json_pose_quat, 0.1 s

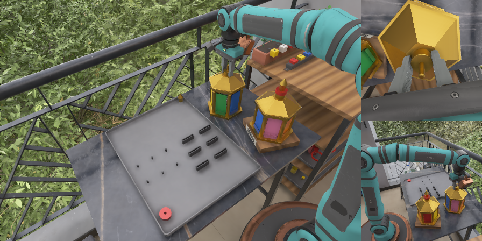R 700 -1 927, 0 0 -100, 99 17 0, 31. Camera 5 480 1479, 67 -24 -71, -40 -91 -8
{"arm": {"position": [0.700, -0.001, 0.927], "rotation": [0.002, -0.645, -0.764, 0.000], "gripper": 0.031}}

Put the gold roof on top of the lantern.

{"arm": {"position": [0.700, 0.000, 0.925], "rotation": [0.002, -0.646, -0.764, -0.001], "gripper": 0.021}}
